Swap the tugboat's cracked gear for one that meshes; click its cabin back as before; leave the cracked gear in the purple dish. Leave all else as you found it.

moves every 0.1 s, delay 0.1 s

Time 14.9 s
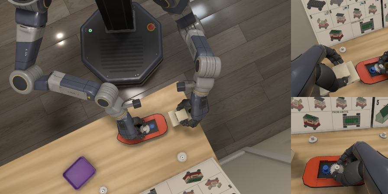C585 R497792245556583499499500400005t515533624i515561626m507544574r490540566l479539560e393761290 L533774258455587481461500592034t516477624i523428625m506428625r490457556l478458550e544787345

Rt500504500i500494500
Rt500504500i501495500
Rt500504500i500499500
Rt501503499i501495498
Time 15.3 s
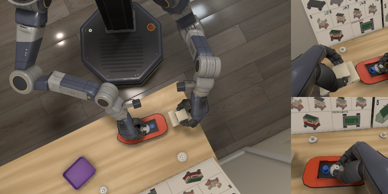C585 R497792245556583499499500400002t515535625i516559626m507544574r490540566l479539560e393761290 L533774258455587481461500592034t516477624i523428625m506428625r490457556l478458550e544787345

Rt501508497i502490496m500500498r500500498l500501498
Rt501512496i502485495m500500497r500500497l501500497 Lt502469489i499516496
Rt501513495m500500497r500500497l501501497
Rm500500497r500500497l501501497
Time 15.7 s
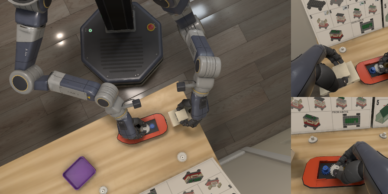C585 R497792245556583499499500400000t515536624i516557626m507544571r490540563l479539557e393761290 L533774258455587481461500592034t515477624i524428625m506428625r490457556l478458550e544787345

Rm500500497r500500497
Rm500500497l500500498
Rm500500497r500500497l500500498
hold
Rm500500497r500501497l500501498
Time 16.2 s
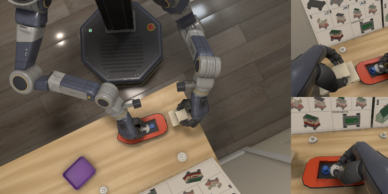C585 R497792245556583499499500400000t515536624i516557626m507544566r490541558l478541553e393761290 L533774258455587481461500592034t515477624i524428625m506428625r490457556l478458550e544787345

hold
Rm500500497l500501498
hold
R500496501m500501498r500501499l500501499
R500490501e500492495
R499485501
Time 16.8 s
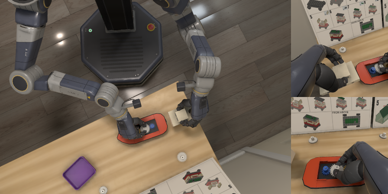C585 R498789245556583499499500400001t515536624i516557626m507545563r490542556l478542551e393760289 L533774258455587481461500592034t515477624i524428625m506428625r490457556l478458550e543787345

R499484501t502512496r499501499
R494484497500502500500
R486482491500505500500
R474485484500508500500
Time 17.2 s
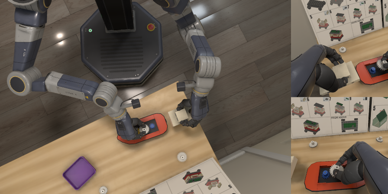C585 R493782242556583496494500400001t515536624i516557626m507545563r489543556l478542551e392757288 L533774258455587481461500592034t515477624i524428625m506428625r490457556l478458550e543787345

R463490477500509500500e480496504
R457494473499510500500e477496506
R456497472499510500500e478497508
R456499472500509500500e480499509
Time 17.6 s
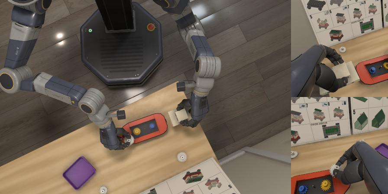C585 R475780230555583488479499402001t515536624i516557626m507545563r489543556l478542551e382756291 L533774258455587481461500592034t515477624i524428625m506428625r490457556l478458550e544787345

R456500471500509500500e482499509
R455501471500510501500e484498508
R456501471500510501500e486498508
R456503471499509500500e487499508
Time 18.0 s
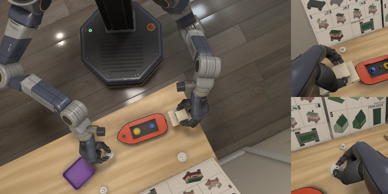C585 R458781218552583481467499406001t515536624i516557626m507545563r489543556l478542551e375755294 L533774258455587481461500592034t515477624i524428625m506428625r490457556l478458550e543787345

R456505472499509500500e489499507
R457508473500510500500e492499505
R459511473500511500500e495500503
R466514477499510501500
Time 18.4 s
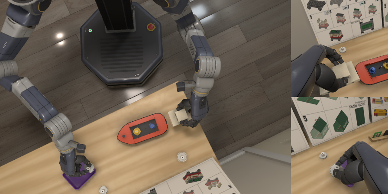C585 R440785205549583474454500411001t515536624i516557626m507545563r489543556l478542551e371755297 L533774258455588481461500592034t515477624i524428625m506428625r490457556l478458550e544787345

R478516486499507501500 Lt504468489
R489514494500505500500
hold
hold
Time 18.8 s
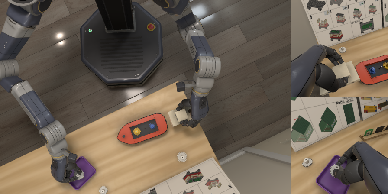C585 R433790200547583470447499415001t515536624i516557626m507545563r489543556l478542551e372757298 L533774258455588481461500592034t515477624i524428625m506428625r490457556l478458550e544787345

R500499501
hold
R500503501499500500500
R502508501498500501500
R502512501497500501500
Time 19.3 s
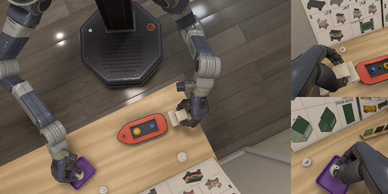C585 R433791200546583469447498415001t515536624i516557626m507545563r489543556l478542551e372758298 L533774258455588481461500592034t516477624i524428625m506428625r490457556l478458550e544787345

R502512501
R500511501
R500509501
R500506501
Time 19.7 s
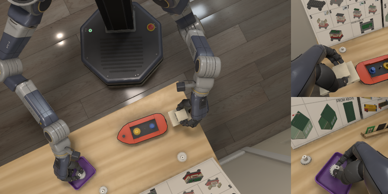C585 R434796200546583467447496415001t515536624i516557626m507545563r489543556l478542551e373761300 L533774258455588481461500592034t516477624i524428625m506428625r490457556l478458550e544787345

hold
hold
hold
hold
R500499501t501509498i502490497 L504494493
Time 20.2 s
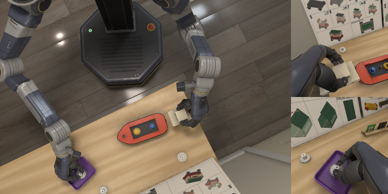C585 R434797200546583467447496415001t515536624i516557626m507545563r489543556l478542551e374762300 L533774258455588481461500592034t516477624i524428625m506428625r490457556l478458550e544787345

R500498501t500503499i500497499 L508489484500499500500
Rt500499500i500501500 L510487480
R499497500t500498500i499502500e498496498 L511486480
R499489501t500497500i499503500e497493497 L511485480
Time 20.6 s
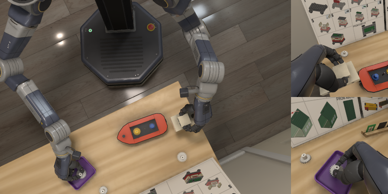C585 R434797200546583467447496415004t515533624i516559626m507545563r489543556l478542551e373761300 L537769250455588481461499592034t516477624i524428625m506428625r490457556l478458550e551782337

R501481502t500496500i499504500e497491496 L511485480
R509476502500497500500t500490500i499511500m500498503r500500503l501498503e499490493 L510486481
R520477504500495499500t500492500m500499503r500499504l500499503e503490490 L509487482499499500500
R534483506500493499500m499499507r500498507l501498505e510492487 L510487482
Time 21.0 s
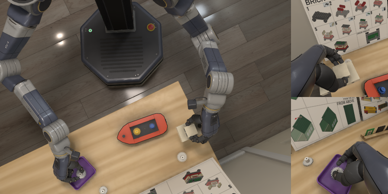C585 R438788201547582469450496413016t515525624i515568626m507544565r490542558l478541553e373757297 L541763241455587481460500592034t516477624i524428625m506428625r490457556l478458550e557775330

R546489508500492499500m499500504r500500504l500499503e518494484 L511486481
R552494509500493499500r500500504l500500502e523496483 L511486480
R553496509500493499500m500500502l500500502e526496484 L511486480500499500500
R553497509500493499500r500500502e528496484 L511486480
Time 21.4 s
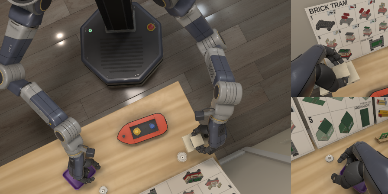C585 R460785205552582475460497408019t515524624i515571626m506543569r490541564l478540557e382755290 L546757232455587481460499592034t516477624i524428625m506428625r490457556l478458550e561768322

R552497509500493499500m500500502r500500502e529495485 L510485480
R552499509500493498500m500500502l501500501e531495486 L510485480
R553499509500493498500m500500502r500499501l501500501e533495488 L510485480
R553500509500493499500m500500502e535494489 L510486480
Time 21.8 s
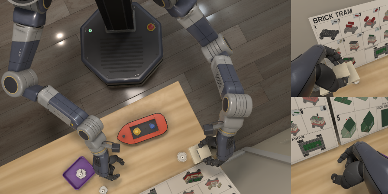C585 R481785208555581480469498405019t515523624i515571626m506543572r490541565l478540558e395753284 L551752224455587481460499591034t516477624i524428625m506428625r490457556l478458550e564759315

R552500509500494499500m500500502l500500501e537494491 L511486480
R552500509500494499500e538493493 L510485480
R552501509500493499500e539492495 L510485480499499499500
R551502509500493499500m500501501e541493498 L510485480
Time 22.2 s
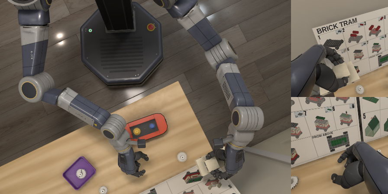C585 R507785212558581487480499402018t515523624i515571626m506543574r490540566l478540559e412749281 L556746214456588481459500591034t516477624i524428625m506428625r490457556l478458550e565750309

R551505509500493498500e542493501 L510485480500499500500
R550507509500493498500e544493504 L509485480500499500500
R547510508500493499500e544492507 L509486481
R535514506500493499500 L507488485
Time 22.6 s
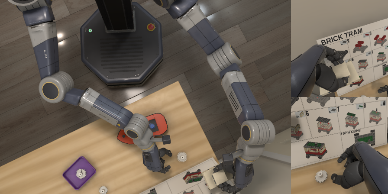C585 R527788216560580493489500401019t515523624i515571626m506544574r490540566l478540559e431746283 L561740206456588481459499591034t516477624i524428625m506428625r490457556l478458550e564740302

R520514504499495499500 L505491490499499500500
R507509502 L501495495
hold
R498499501500500500500
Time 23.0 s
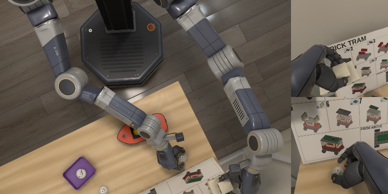C585 R535793217561579497495499400019t515523624i515571626m506544574r490540566l478540559e437746285 L563738201456587480458500591034t516477624i524428625m506428625r490457556l478458550e563736300

hold
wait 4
R499499501 L498498501
hold
hold
